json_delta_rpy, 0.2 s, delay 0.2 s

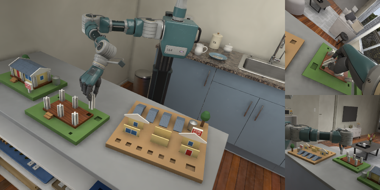R 539 -410 1006, 0 0 -100, 87 -50 0, 6, tips 15 32 124, 15 62 125, 7 44 71, -10 40 63, -22 39 57. Base. Camera 1323 -264 1538, -85 9 -53, 1 99 15

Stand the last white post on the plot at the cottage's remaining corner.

{"arm": {"position": {"x": 0.0, "y": -1.3, "z": -8.4}, "grip": 0.02}}
